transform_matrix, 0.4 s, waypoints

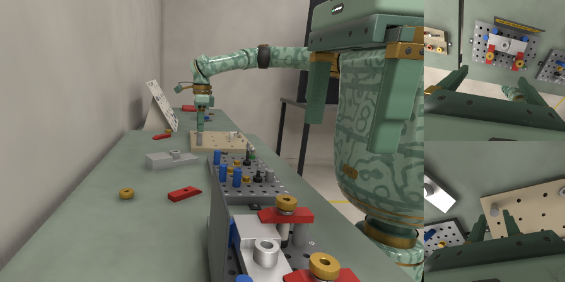R 519 -350 69, 0 1 -100, 0 -100 -1, 38. L 420 343 224, -1 -1 -100, 0 -100 1, 110. Base. Camera 582 597 269, -11 -96 -25, -99 10 6
right matrix: 1.000 -0.001 -0.004 0.519 -0.001 -1.000 0.006 -0.350 -0.004 -0.006 -1.000 0.069; gripper: 0.038
left matrix: 1.000 -0.002 -0.005 0.420 -0.002 -1.000 -0.007 0.343 -0.005 0.007 -1.000 0.224; gripper: 0.110
base: 0.000 0.000 0.000

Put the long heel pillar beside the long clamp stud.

right matrix: 1.000 -0.001 0.001 0.519 -0.001 -1.000 0.000 -0.350 0.001 0.000 -1.000 0.034
